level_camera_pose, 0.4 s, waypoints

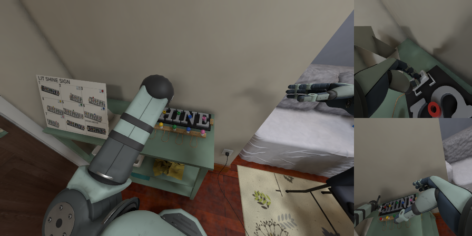R 303 173 252, -86 31 42, 50 26 83, 81, tips 13 -10 103, 18 89 104, 3 90 105, -11 90 102. L -207 504 582, -6 96 27, 97 11 -20, 6, tips 13 -32 102, 19 -43 101, 5 -59 107, -8 -35 47. Base. Camera 558, 0 72 69, 100 0 0
R576543313414531542550526583081t500500500i500500500m500500500r500500500 L448626396494596527597511480006t500500500i500500500m500500500r500500500 B500500500

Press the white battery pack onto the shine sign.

L449627397494596527597511480000t503479489i500503499m499519491
